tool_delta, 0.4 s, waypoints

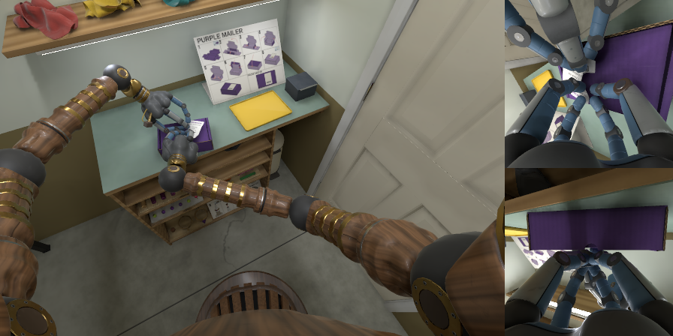R -272 693 596, -12 38 92, -73 -66 17, 2, tips 0 -10 178, 10 1 178, -2 11 179, -12 -1 179. L -290 700 669, 57 82 3, -55 41 -73, 19, tips 0 17 176, 22 0 179, 0 -22 179, -18 -3 177. Base. Head -7 57. Camera 1646, 0 84 54, 100 0 0

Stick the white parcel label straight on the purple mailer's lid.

R495499501499502505507t500496500i504501500m500503500r497500500 L496502508500500499513t500514507i500501500m500500500r490506505 B500500499
